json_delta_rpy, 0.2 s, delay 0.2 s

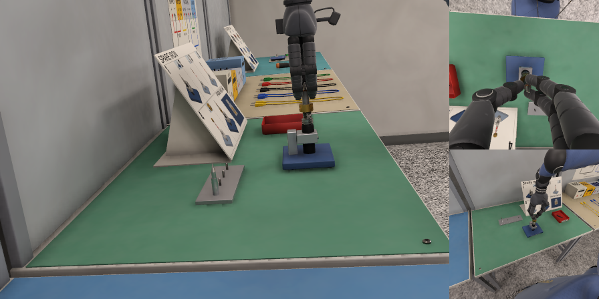R 537 -25 163, -2 3 -100, -18 98 3, 0, tips 0 -11 177, 15 11 178, -15 11 178. Base. Camera 353 1046 337, 33 -91 -26, -95 -31 -11

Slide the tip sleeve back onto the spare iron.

{}
